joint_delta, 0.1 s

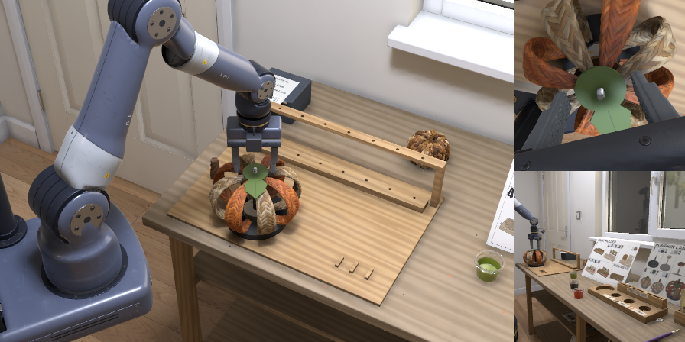R joints -16 38 95 0 47 -49, 469 117 904, 0 0 -100, 91 -42 0, 66. Torso joints 521. Base. Camera -55 -1100 2115, 29 67 -68, 91 -41 -2

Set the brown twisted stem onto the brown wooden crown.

R481487490500524506498 B500500500
